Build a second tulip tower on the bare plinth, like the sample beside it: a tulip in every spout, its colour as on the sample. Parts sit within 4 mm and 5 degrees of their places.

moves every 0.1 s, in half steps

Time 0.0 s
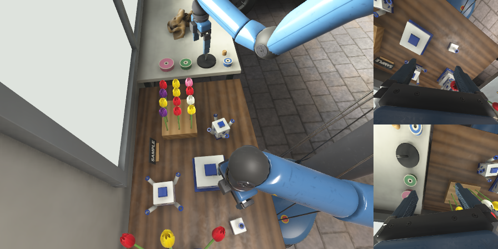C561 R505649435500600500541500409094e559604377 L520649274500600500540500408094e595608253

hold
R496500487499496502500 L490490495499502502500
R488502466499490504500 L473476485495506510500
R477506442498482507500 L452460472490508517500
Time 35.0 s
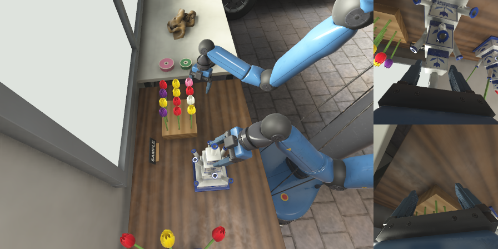C561 R501702416483597480587505450094e580664390 L511658304434575497505500400068e610662285

R500496500 L500496500
R500490500e500490500 L500488500e502490499
R500478500e500478500 L500478500e502478499
R502468499e502466499 L502466499e504468499
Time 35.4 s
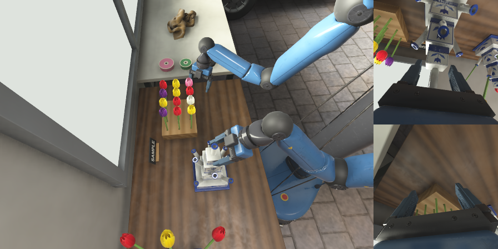C561 R501699416483597480587505450094e580661390 L510655304434575497505500400068e609660285

R502458499e500460500 L502458499e502460499
R501450502e498456501 L502450499e498456501
R500446500e496456501 L500446500e494456502
R500452500e498458501 L498450501e496458501
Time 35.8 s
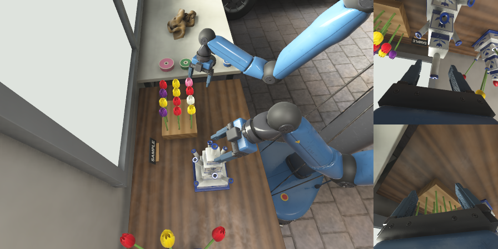C561 R502688416483597480587505450094e580652390 L511644304434575497505500400068e609650285

R500458500e500460500 L500458500e500460500
R500462500e500460500 L500464500e504462499
R502460499e500460500 L500460500e502460499
R502458499e500460500 L502458499e502460499
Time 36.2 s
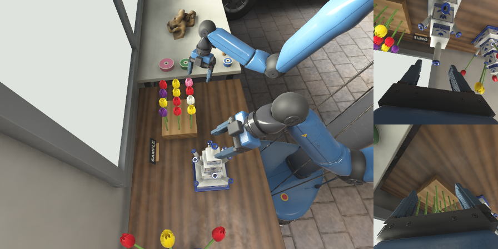C561 R502679416483597480587505450094e580643390 L511635304434575497505500400068e609641285

R500460500e500460500 L502460499e502460499
R500460500e500460500 L500460500e502460499
R500458500e500460500 L500458500e500460500
R500460500e500460500 L500458500e500460500
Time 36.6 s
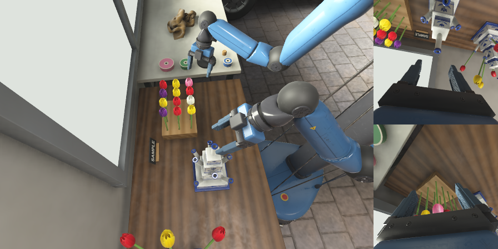C561 R502670416483597480587505450094e580634390 L511626304434575497505500400068e609632285

R500460500e500460500 L500460500e502460499
R500458500e500460500 L500458500e502460499
R500458500e500460500 L500460500e502460499
R502460499e500460500 L500460500e502460499
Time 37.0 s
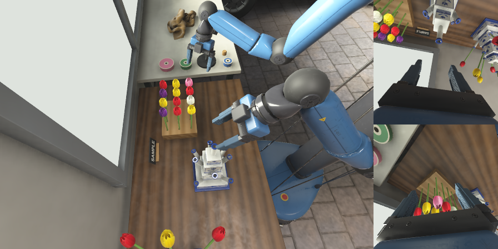C561 R501661416483597480587505450094e580625390 L511617304434575497505500400068e608623285

R502462499e502460499 L500460500e502460499
R500464500e502460499 L500462500e504460499
R500470500e502460499 L500470500e507462497
R500480500e502472499 L502482499e507474497
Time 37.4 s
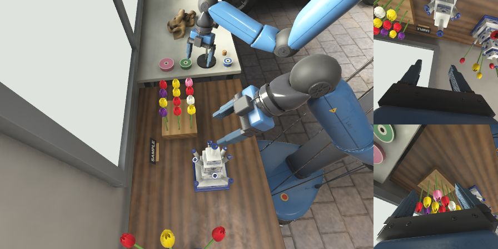C561 R501654416483597480587505450094e580616390 L511610304434575497505500400068e609614285

L502492499
hold
R500498500
hold
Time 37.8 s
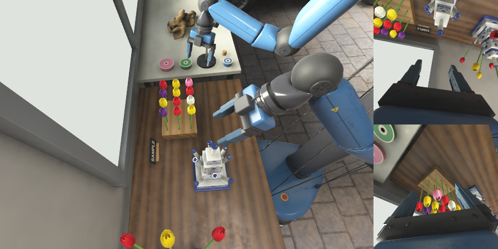C561 R502653416483597480587505450094e580615390 L511609304435575497505500400068e610613285

hold
R490496480498494501500 L506508483501508504500
R477494457496486501500 L512518463504516505500
R464494435494480502500 L519530443505524507500
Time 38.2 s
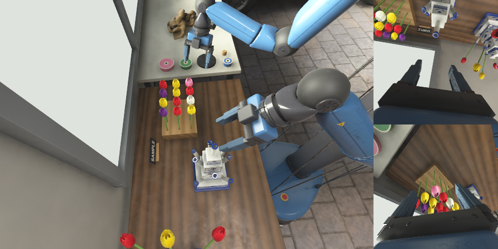C561 R498653410484596477590504456094e579614390 L512612299433574503497502400068e613615282

R454496419494476500460 L523538431505528509500
R448500415494476500460 L529544425506530510500
R445504414494476500460 L532544428509530512500
R446508416494478500500 L538544432511530511500
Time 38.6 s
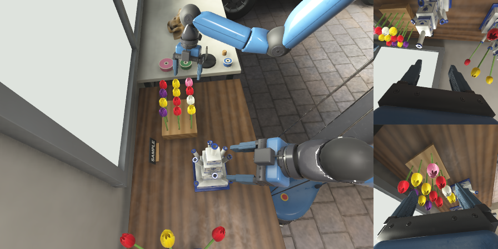C561 R487653391489595470596503473091e570611387 L519622283430568523474507404068e629619273

R447512418492482501500 L544542436511530513500
R450516421492482501462 L551542444512528515500
R455518427494484502500 L555542449515526516500
R466520445496488501500 L561542453517526517500
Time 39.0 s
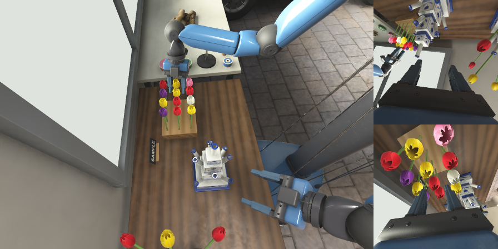C561 R476658374493593465599502486045e560607383 L531631270430556545453512412068e642620273

R478520466496492501500 L564542456517526517500
R490512485 L566544459514524520500
R497504497 L567548463515522522500
L568550465513520523500
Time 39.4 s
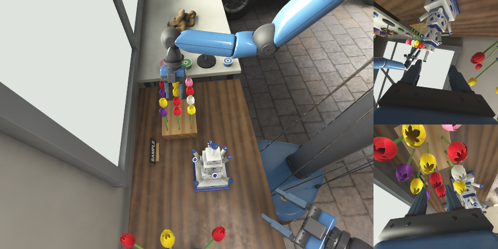C561 R474660371494593463599502488045e557605382 L546642261432538563437513424068e646620276

L566552466512520525500
L563556465512518525500
L560556466511516524500
L547548473508514521500
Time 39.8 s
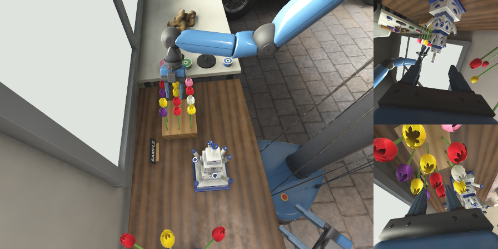C561 R474660371493593463599502488045e557605382 L559654254435519573426507433068e643620274

L534536483504510516500
L519520493501506508500
hold
L501500502499502498500
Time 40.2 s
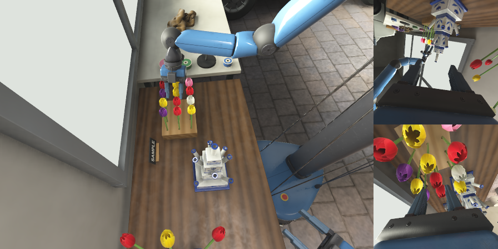C561 R474660371493593463599502488045e557605382 L563657252436514576424503435068e641620270

hold
hold
hold
R502520499501500502500
R504542499501500504497 L500498500
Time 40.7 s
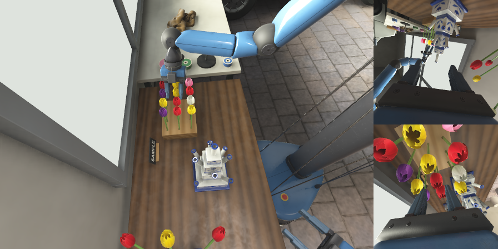C561 R474662371493593463599503488045e558605382 L563657252437515576423503436068e641620270

R506550498
R502546499
R500538500 L500500500
R500526500503500501497
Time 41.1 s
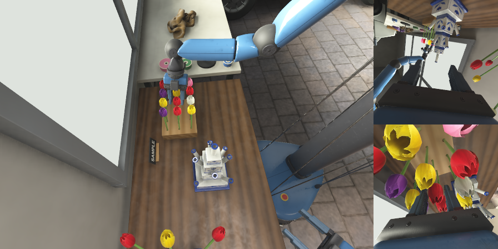C561 R475672370492593464599504488042e558605382 L563657252437515576423503436068e641620270

R500514500
R502504499500500500497
hold
R501498502500500500497
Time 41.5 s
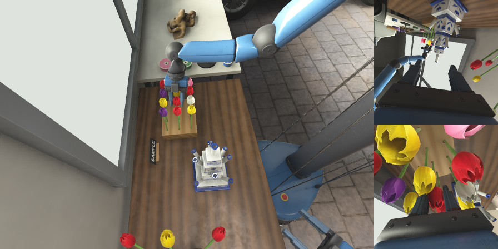C561 R475674370492593464599504488036e558605382 L563657252437515576423503436068e641620270

hold
hold
R500500500500500500497
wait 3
R500498500500500500497
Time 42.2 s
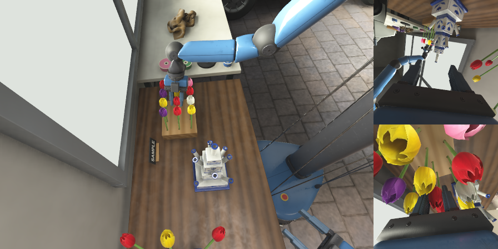C561 R475674371492593464599504488032e558605382 L563657252437515576423503436068e641620270

hold
R500496500
R502480499
R502460499
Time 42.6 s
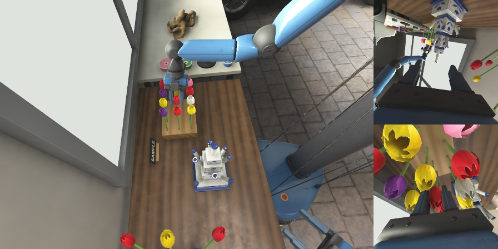C561 R475671370492593464599504488031e558606382 L563657252437515576423503436068e641620270

R502444499500500500497
R501436502
R493438505498504494500
R485442510496510489500
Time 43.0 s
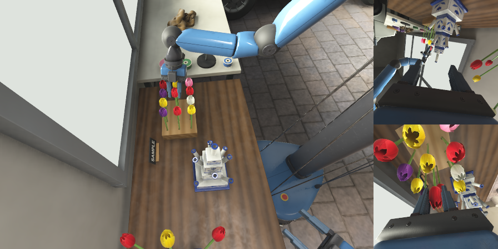C561 R474657371493593464599502486030e558605382 L563657252437515576423503436068e641620270

R473434515493516481500
R464422518492520475500
R459416520492522473500
R458414519490522474500
